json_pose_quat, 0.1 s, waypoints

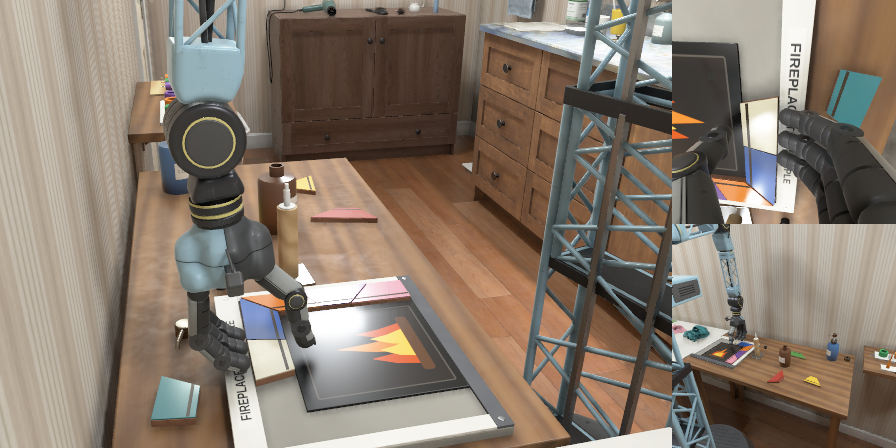R 607 -27 40, -9 3 -100, 96 -25 -9, 60, tips 0 -81 176, 30 2 172, 0 2 172, -30 2 172. Camera 825 638 514, -43 -81 -41, -89 46 1
{"arm": {"position": [0.607, -0.027, 0.040], "rotation": [0.037, -0.790, -0.611, 0.027], "gripper": 0.060, "thumb": [0.000, -0.081, 0.176], "index": [0.030, 0.002, 0.172], "middle": [0.000, 0.002, 0.172], "ring": [-0.030, 0.002, 0.172]}}

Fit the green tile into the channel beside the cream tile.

{"arm": {"position": [0.598, -0.091, 0.099], "rotation": [0.039, -0.792, -0.609, 0.026], "index": [0.030, 0.001, 0.172]}}
